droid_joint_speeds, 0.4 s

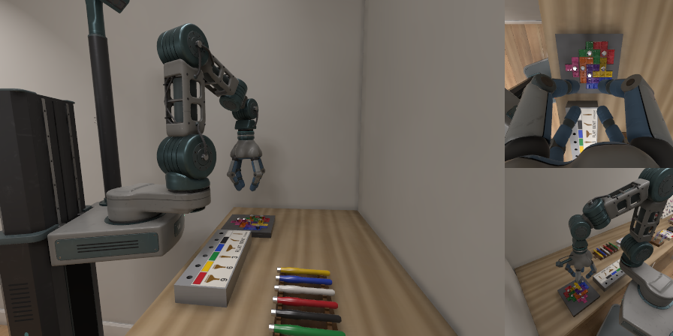R joints 21 -69 -6 129 0 57 112, 392 142 165, 0 0 -100, 45 -89 0, 47, tips 0 -33 157, 33 0 158, 0 33 157, -33 0 157. Torso joints 578. Base. Camera 291 -712 340, 14 98 -13, 99 -14 -3

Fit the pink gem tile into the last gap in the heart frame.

done
